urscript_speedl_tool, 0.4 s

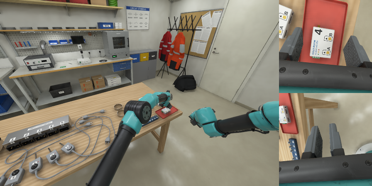R 390 566 515, 16 83 54, 59 36 -72, 17. L 263 630 775, 56 73 38, 56 0 -83, 78. Camera 722, 0 54 84, 100 0 0

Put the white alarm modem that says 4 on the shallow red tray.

speedl(in_tool([0.000, 0.000, 0.000, 0.00, 0.00, 0.00]), a=5) # right
rq_move(209) # right
speedl(in_tool([-0.003, 0.000, -0.140, 0.00, 0.00, 0.00]), a=5) # left
rq_move(44) # left
